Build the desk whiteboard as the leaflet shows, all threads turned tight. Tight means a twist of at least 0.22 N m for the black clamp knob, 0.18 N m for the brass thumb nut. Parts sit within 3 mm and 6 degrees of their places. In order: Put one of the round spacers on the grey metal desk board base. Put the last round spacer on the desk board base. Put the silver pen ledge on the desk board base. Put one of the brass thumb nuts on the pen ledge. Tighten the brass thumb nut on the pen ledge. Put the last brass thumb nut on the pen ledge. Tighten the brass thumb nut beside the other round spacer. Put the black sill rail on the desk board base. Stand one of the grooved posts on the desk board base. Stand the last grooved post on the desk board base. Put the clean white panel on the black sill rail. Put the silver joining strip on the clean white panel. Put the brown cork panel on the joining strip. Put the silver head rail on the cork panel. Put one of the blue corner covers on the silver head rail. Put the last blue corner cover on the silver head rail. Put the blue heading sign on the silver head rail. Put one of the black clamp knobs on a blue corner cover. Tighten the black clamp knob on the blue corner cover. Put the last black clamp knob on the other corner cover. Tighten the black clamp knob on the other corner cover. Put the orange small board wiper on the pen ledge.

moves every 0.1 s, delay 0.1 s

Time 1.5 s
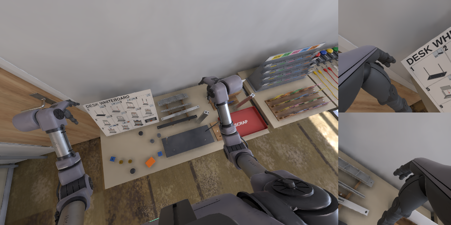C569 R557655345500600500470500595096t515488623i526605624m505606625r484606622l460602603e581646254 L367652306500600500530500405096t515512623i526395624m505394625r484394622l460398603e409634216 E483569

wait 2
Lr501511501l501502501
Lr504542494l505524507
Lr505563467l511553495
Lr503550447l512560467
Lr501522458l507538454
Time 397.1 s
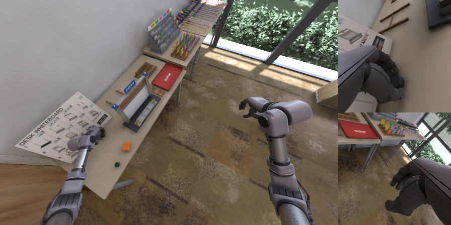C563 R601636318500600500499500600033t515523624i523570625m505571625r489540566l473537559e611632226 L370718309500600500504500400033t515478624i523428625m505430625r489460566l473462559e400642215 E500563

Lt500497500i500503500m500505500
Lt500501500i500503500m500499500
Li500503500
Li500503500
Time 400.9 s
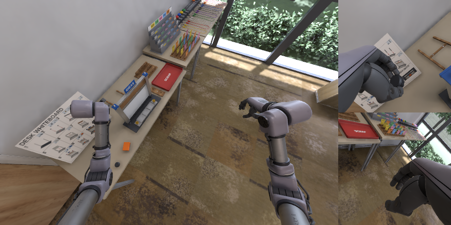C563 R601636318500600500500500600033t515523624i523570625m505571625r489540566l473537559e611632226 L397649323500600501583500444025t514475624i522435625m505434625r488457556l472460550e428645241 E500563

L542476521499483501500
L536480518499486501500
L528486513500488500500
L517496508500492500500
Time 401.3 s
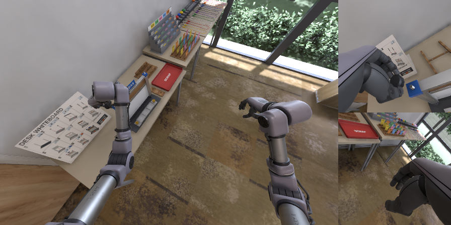C563 R601636318500600500499500600033t515523624i523570625m505571625r489540566l473537559e611632226 L414639331499600500594501467025t514475624i522435625m505434625r488457556l472460550e450636257 E500563

L508505504
Lt504476493i499512497m500511496
L500502500500500499500t504481495i499509498m500509497
hold
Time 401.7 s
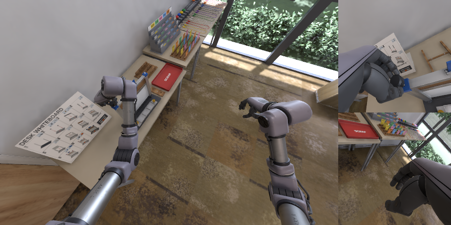C563 R601636318500600500499500600033t515523624i523570625m505571625r489540566l473537559e611632226 L419639334499600500596501474025t514475624i522435625m505434625r488457556l472460550e455634259 E500563

L500500500500500500500i499510497
Lt502481495
L500501500
L500502500
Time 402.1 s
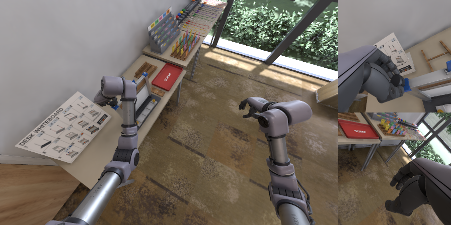C563 R601636318500600500499500600033t515523624i523570625m505571625r489540566l473537559e611632226 L419639334500600500597500474026t516475624i522435625m505434625r488457556l472460550e455634259 E500563

L499504500
L499505500
L500506500
L500506501500500501500
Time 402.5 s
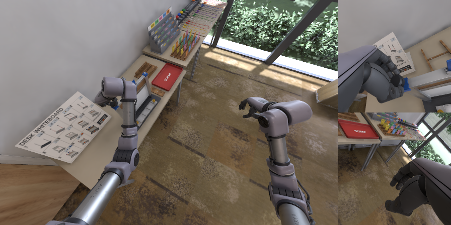C563 R601636318500600500499500600033t515523624i523570625m505571625r489540566l473537559e611632226 L419640334500600500597500474026t516475624i522435625m505434625r488457556l472460550e454634259 E500563

L500504501
L500503500t501481495
hold
hold
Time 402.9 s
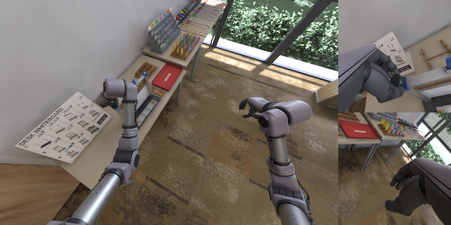C563 R601636318500600500499500600033t515523624i523570625m505571625r489540566l473537559e611632226 L419642334499600500597501474026t516475624i522435625m505434625r488457556l472460550e455635258 E500563

Lt501481495
hold
hold
L500501500t501483496i499509497m500508497
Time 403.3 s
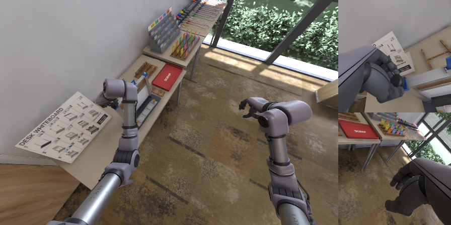C563 R601636318500600500499500600033t515523624i523570625m505571625r489540566l473537559e611632226 L419642334499600500597501474026t515475624i522435625m505434625r488457556l472460550e454635258 E500563

L500503500t501487497i500507498m500506498
L501503499t500496499i500502499m500502499
L502502498500504499500t500499500i500500501m500501500
L501502498500523499500i500501500m500501500
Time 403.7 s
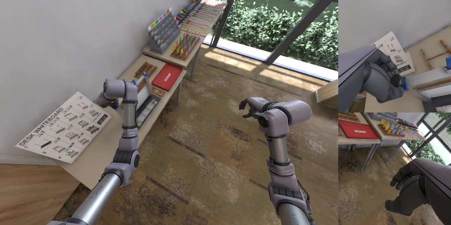C563 R601636318500600500499500600033t515523624i523570625m505571625r489540566l473537559e611632226 L419643334499600500597501474027t515476624i522434625m505433625r488457556l472460550e455635258 E500563

L501502499499543499500t500496500r500503510l501503509
L501502498500551500500t500491499i500504499m500504499r500503508l501502507
L501501499500553500500t501488497i500506498m500505498r500501503l500500503
L501501499500555500500t500490498r500500497l500500498
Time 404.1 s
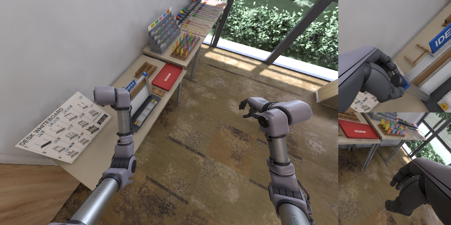C563 R601636318500600500499500600033t515523624i523570625m505571625r489540566l473537559e611632226 L419643334500600500562500422027t515475625i522433626m505433625r489460564l473462557e445642249 E500563

L500501499500555499500t500493498i500504499m500504499l500500498
L501501499500555499500t500492498i500505499r500500497l500500498
L501501499500556499500t500489498m500505499r500499497l500499498
L500501499500554499500t500488497i500506498l500499498
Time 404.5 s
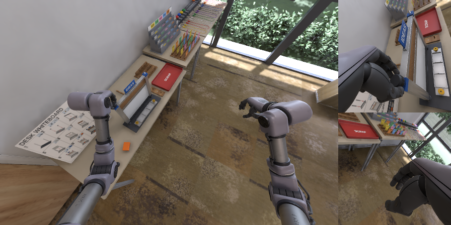C563 R601636318500600500499500600033t515523624i523570625m505571625r489540566l473537559e611632226 L419643334499600500495500400027t515476624i522433625m505433625r489460560l473462555e427642245 E500563

L500501499500555499500r500499498l500499498
L500501499500554499500r500499498l500499498
L500500500500550499500t501491498i500504499m500504498r500499499
L500500500500532499500t500497500i500501500m500501500r500500501l500500501
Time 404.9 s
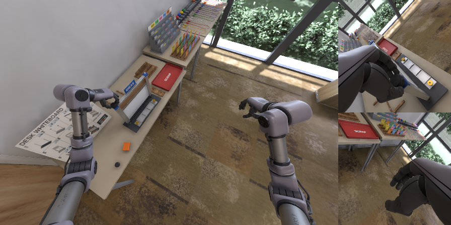C563 R600636318500600500499500600033t515523624i523570625m505571625r489540566l473537559e611632226 L419643333499600500424499435027t515475624i522434625m505433625r488458557l472460552e410632250 E500563

L500500500500507499500t500501500i500499500m500499500
L500500500500479500500r500501501
L500501500500457500500i500499500m500499500
L501501499500448499500t500501500i500499500m500499500
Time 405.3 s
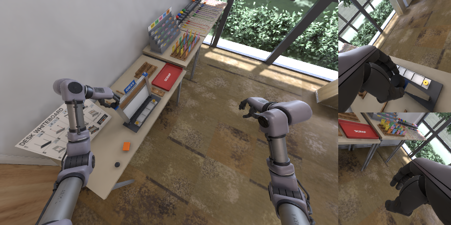C563 R600636318500600500499500600033t515523624i523570625m505571625r489540566l473537559e611632226 L419643333499600500416500446030t515477624i522432625m505432625r488459558l472460553e409630252 E500563

L501500500500448499500t500503500i500497500m500497500
L500500501500447500500t500504500i500496500m500495500
L500500501500446501500t500503500r500500501l500501501
L501500500500447501500t500501500i500498500r500501504l500501503
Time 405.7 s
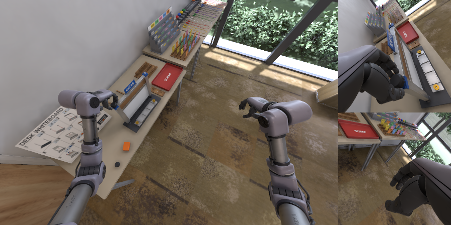C563 R600636318500600500499500600033t515523624i523570625m505571625r489540566l473537559e611632226 L419643333501600500480500402035t515479624i523429625m505429625r488459558l472460553e421641245 E500563

L501500500500445501500t500497500i500501500m500502500r500501508l500502506
L501501500499446501500t500494500i500504500m500505500
L501500500499446501500m500505500
L501500501499446501500t500495500i500504500m500505500
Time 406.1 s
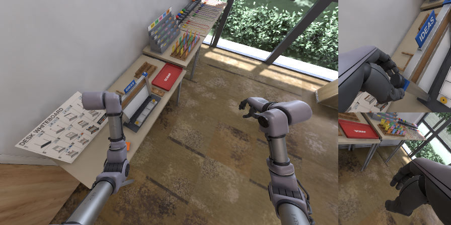C563 R601636318500600500499500600033t515523624i523570625m505571625r489540566l473537559e611632226 L419643333501600501558500419034t515478624i523429625m505429625r489460565l473462558e445642249 E500563

L501500501499449501500t501496499i500501500m500502499
L501499501499470501500t502489497i500505499m500504498r500500498l500500498
L501500500499495500500t502482495i499508498m500507497r500500497
L500500500500521500500t502485496l500500497
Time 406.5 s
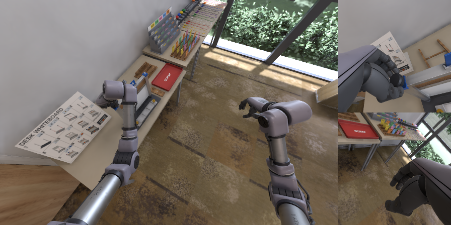C563 R601636318500600500499500600033t515523624i523570625m505571625r489540566l473537559e611632226 L419643333500600500596500472028t514474624i522431625m505431625r489460565l473463559e454636257 E500563

L500500500500542500500t501488497m500507498r500500497
L500500500500552500500r500500497l500500498
L500500500500553500500t501486497i499508498m500507498l500500498
L500500500500553500500t501484496i499509498m500508498r500500497l500500498
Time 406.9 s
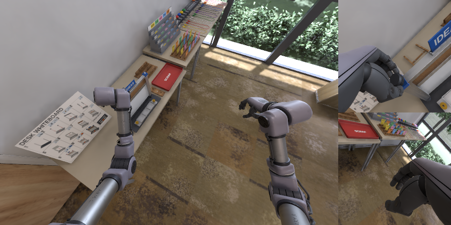C563 R601636318500600500499500600033t515523624i523570625m505571625r489540566l473537559e611632226 L419643333500600500569500428027t515474624i522432625m505432625r489460561l473463556e449641251 E500563

L500499500500555500500t502482495m500509497l500499498
L500499500500555500500m500508497r500499497l500499498
L500500500500555499500t502483495l500499498
L501500500500553498500t501484496i499508498m500507498
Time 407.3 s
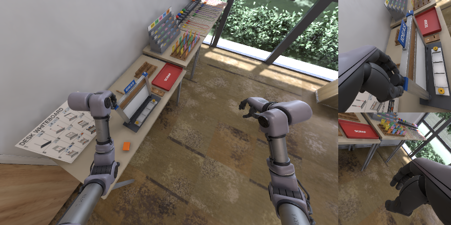C563 R601636318500600500499500600033t515523624i523570625m505571625r489540566l473537559e611632226 L419643333498600500494500400026t515474624i522432625m505433625r489460558l473462553e427642245 E500563

L501500500500553498500r500499499l500499499
L500499500499554499500t501485496i500507498m500506498
L501499500500550499500t501489497i500505499m500505498
L501499500500531499500t500496499i500502499m500502499
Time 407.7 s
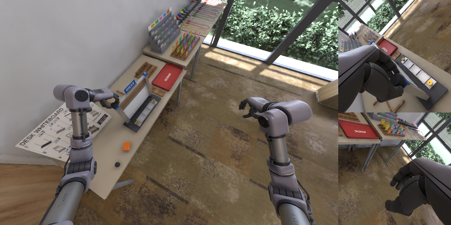C563 R600636318500600500499500600033t515523624i523570625m505571625r489540566l473537559e611632226 L419643333499600500424499435026t514474624i522432625m505433625r488458556l472461551e410632250 E500563

L501499500500506499500t500499500i500499500m500499500r500501501l500501500
L501500500500479500500t499500500
L500500500500457500500t500499500i500499500m500499500
L501501500500447500500t501500500i500499500m500498500
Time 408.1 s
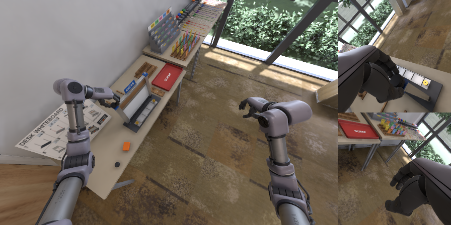C563 R600636318500600500499500600033t515523624i523570625m505571625r489540566l473537559e611632226 L419643333500600500415500447030t514476624i522431625m505432625r488459557l473461551e409630252 E500563

L501501500500446500500t501502500i500497500m500497500
L501500501501446500500t501504500i500495500m500496500
L500500501501446500500t501504499i500497500
L500500500500446500500t501502500m500498500r500500503l500500503
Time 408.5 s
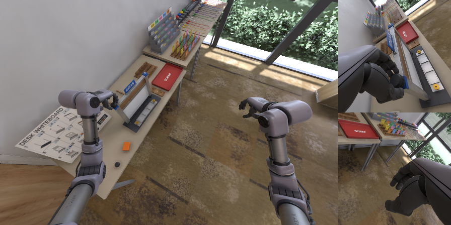C563 R601636318500600500499500600033t515523624i523570625m505571625r489540566l473537559e611632226 L419643334500600500480500402035t514478624i523428625m505429625r488459557l473462551e421641245 E500563

L500500499500445501500t500497500i500501500m500502500r500501509l500501508
L501500500499444501500t500495500i500504500m500505500
L501500500499445501500t500495500
L500499500499445501500t500496500i500504500m500504500
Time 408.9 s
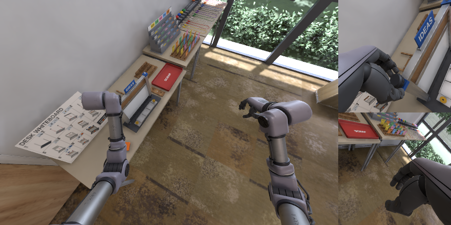C563 R601636318500600500499500600033t515523624i523570625m505571625r489540566l473537559e611632226 L419643334502600500566499425032t515477624i523429625m505430625r489460565l473463559e449641251 E500563

L500500500499449501500t500501500i500499500m500501499
L501499500500468502500t501494499i500502500m500503499r500500499l500500499
L501499500500489502500t502486497i500506499m500507498r500500497l500500497
Lt502481495i499509498m500510497
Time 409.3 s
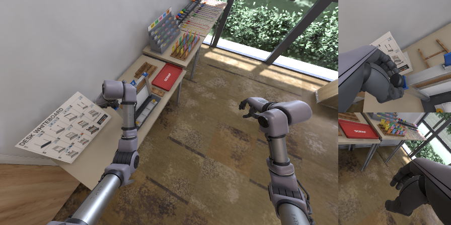C563 R601636318500600500499500600033t515523624i523570625m505571625r489540566l473537559e611632226 L419643334500600501596500472030t515476624i523430625m505431625r489460566l473462559e454636257 E500563

Lm500510496r500500497l500500497
L500500500500504500500t501485496m500511496r500500497l500500498
L499500500500523500500t501488497i500506499m500509497l500500498
L499500500499543500500r500500497l500500498
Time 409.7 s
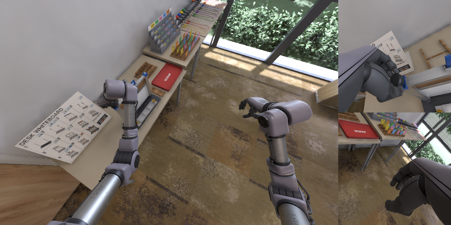C563 R601636318500600500499500600033t515523624i523570625m505571625r489540566l473537559e611632226 L419643334500600501596501472026t515473624i522432625m505432625r489460562l473462555e455636257 E500563

L500500499500551500500t501486497l500499498
L500500500500553500500t500485496i500507498m500509497r500499497l500499498
L500500500500554500500t500483495l500499498
L500500500500555500500m500510497r500499498
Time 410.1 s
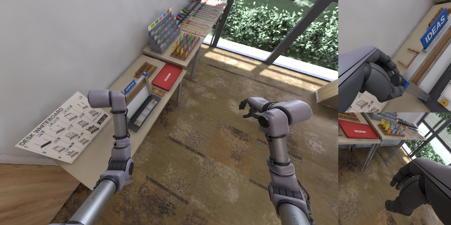C563 R601636318500600500499500600033t515523624i523570625m505571625r489540566l473537559e611632226 L419643334500600500554500416027t516474624i522432625m505432625r489460559l473462553e445642249 E500563

L499500500500554499500m500509497r500499498l500499499
L499500500500554499500
L500500500500554499500
L500500500500555499500r500499500l500499499
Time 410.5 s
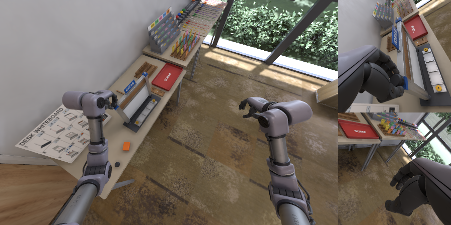C563 R601636318500600500499500600033t515523624i523570625m505571625r489540566l473537559e611632226 L419643333499600500475499403026t515474624i522433625m505433625r488458556l472461551e421640245 E500563

L499500500500554499500
L499500501500549498500t500487497i500504499m500506498r500499500
L500499501500531498500t500496499i500501500m500502499r500501500l500500501
L500499501500507499500t500501500i500499500m500499500r500501500l500501501
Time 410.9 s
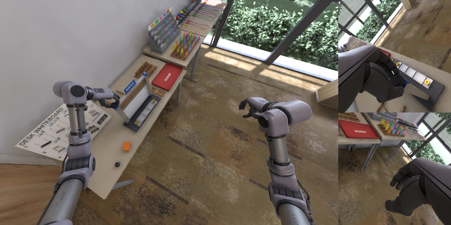C563 R601636318500600500499500600033t515523624i523570625m505571625r489540566l473537559e611632226 L419643333499600501413500450027t515474624i522433625m505433625r488457556l472460550e409630253 E500563

L501500501499479500500
L500500501499457500500i500499500m500499500
L500501500500448500500t500500499i500499500m500499500
L501501500501446500500t500502500i500497500m500497500
